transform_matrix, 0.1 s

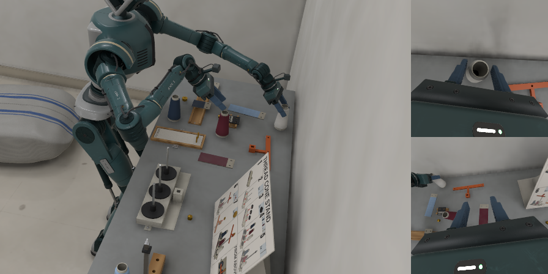R 474 -213 295, 70 12 -70, 16 -99 0, 48. L 730 125 92, 64 -11 -76, -17 -98 0, 54. Base. Camera 582 -1741 1283, -8 79 -60, 98 17 9
right matrix: 0.690 0.165 0.705 0.474 0.115 -0.986 0.118 -0.213 0.715 -0.001 -0.699 0.295; gripper: 0.048
left matrix: 0.745 -0.174 0.643 0.730 -0.131 -0.985 -0.114 0.125 0.653 0.001 -0.757 0.092; gripper: 0.054
base: 0.000 0.000 0.000

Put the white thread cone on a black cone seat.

right matrix: 0.690 0.165 0.705 0.474 0.115 -0.986 0.119 -0.213 0.715 -0.001 -0.699 0.295
left gripper: 0.014
